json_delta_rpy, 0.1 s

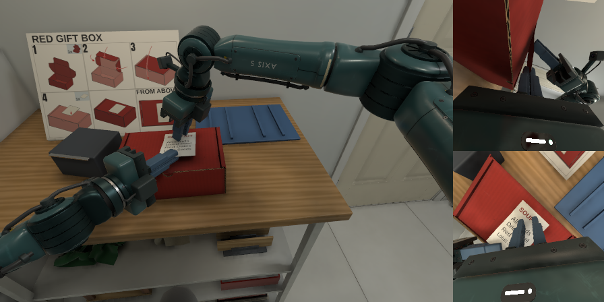R 551 9 107, 24 28 -93, 77 -64 1, 16. L 470 32 105, 71 -70 -12, 16 -1 99, 0. Base. Camera 113 -16 408, 75 -15 -64, -19 -98 0

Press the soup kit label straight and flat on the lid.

{"right": {"position": {"x": 0.1, "y": -0.3, "z": -2.0}}}
